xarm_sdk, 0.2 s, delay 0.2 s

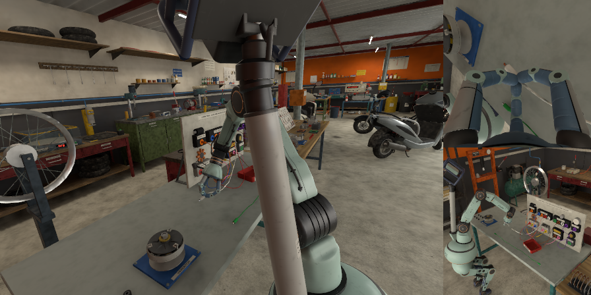R 408 -55 877, -2 58 -81, 6 -81 -58, 1, tips 0 -7 130, 9 3 133, -9 3 133. Base. Camera -187 489 1333, 63 -72 -28, -76 -65 -5
arm.set_servo_cartesian([408.5, -55.3, 877.3, -144.6, -0.9, 3.2])
arm.set_gripper_position(6)
arm.move_thumb(0.0, -6.8, 130.1)
arm.move_index(8.8, 3.2, 133.0)
arm.move_middle(-8.7, 3.2, 133.0)
base.move(0.0, 0.0, 0.0)

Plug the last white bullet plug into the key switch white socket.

arm.set_servo_cartesian([424.4, -93.2, 937.9, -148.0, -3.6, -10.8])
arm.set_gripper_position(0)
arm.move_thumb(0.0, -3.0, 127.8)
arm.move_index(-2.8, -1.6, 124.1)
arm.move_middle(3.1, -1.6, 124.1)
base.move(0.1, 0.0, 0.0)
